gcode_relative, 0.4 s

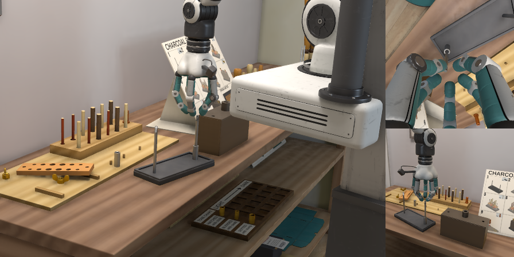R 461 -58 151, -1 0 -100, 100 9 -1, 26, tips 0 -21 146, 20 -7 146, 12 17 146, -12 17 147, -20 -7 146. Base. Camera -531 1188 580, 60 -75 -29, -77 -64 6

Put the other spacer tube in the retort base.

G91 G1 X37.0 Y65.7 Z-3.4 A-0.1 B-0.5 C4.1 S27.0
